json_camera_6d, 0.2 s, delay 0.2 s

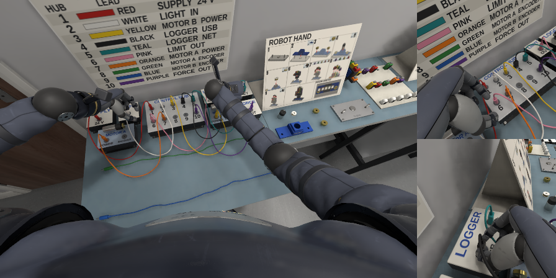R 99 -228 783, -12 -14 98, 98 -18 9, 5, tips 15 32 124, 16 59 126, 7 44 65, -10 42 58, -21 41 53. L -251 -88 577, 34 42 84, 0 89 -45, 13, tips 15 -27 124, 15 -67 126, 6 -43 74, -10 -40 66, -22 -39 59. Base. Head 0 63. Camera 667, 0 -45 -89
{"right": {"position": [0.099, -0.228, 0.783], "rotation": [-0.168, -0.974, -0.155, 0.979, -0.183, 0.090], "gripper": 0.005, "thumb": [0.015, 0.032, 0.124], "index": [0.016, 0.059, 0.126], "middle": [0.007, 0.044, 0.065], "ring": [-0.010, 0.042, 0.058], "little": [-0.021, 0.041, 0.053]}, "left": {"position": [-0.251, -0.088, 0.577], "rotation": [0.939, -0.159, -0.306, 0.004, 0.892, -0.452], "gripper": 0.013, "thumb": [0.015, -0.027, 0.124], "index": [0.015, -0.067, 0.126], "middle": [0.006, -0.043, 0.074], "ring": [-0.010, -0.040, 0.066], "little": [-0.022, -0.039, 0.059]}, "base": [0.000, 0.000, 0.000], "head": [0.000, 1.101]}

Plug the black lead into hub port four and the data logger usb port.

{"right": {"position": [0.099, -0.228, 0.783], "rotation": [-0.167, -0.975, -0.149, 0.979, -0.182, 0.092], "gripper": 0.000, "thumb": [0.017, 0.046, 0.120], "index": [0.018, 0.043, 0.121], "middle": [0.007, 0.045, 0.063], "ring": [-0.011, 0.043, 0.057], "little": [-0.021, 0.042, 0.052]}, "left": {"position": [-0.251, -0.088, 0.577], "rotation": [0.939, -0.159, -0.306, 0.003, 0.892, -0.453], "gripper": 0.013, "thumb": [0.015, -0.027, 0.124], "index": [0.015, -0.066, 0.126], "middle": [0.006, -0.043, 0.074], "ring": [-0.010, -0.040, 0.066], "little": [-0.021, -0.039, 0.059]}, "base": [0.000, 0.000, 0.001], "head": [0.000, 1.100]}
